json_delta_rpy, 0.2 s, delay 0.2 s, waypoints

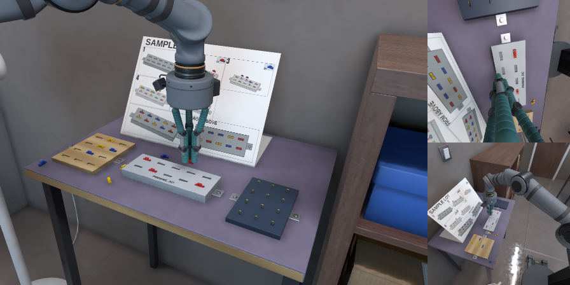R 667 -254 54, 1 0 -100, -84 -55 -1, 8. Base. Camera 88 -580 441, 81 37 -46, 43 -90 4

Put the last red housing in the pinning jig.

{"arm": {"position": {"x": -9.7, "y": -38.4, "z": 0.0}, "rotation": {"roll": -0.5, "pitch": 0.2, "yaw": -2.0}, "grip": 0.05}, "base": {"forward": 0.0, "left": 0.6, "turn_left": 0.0}}
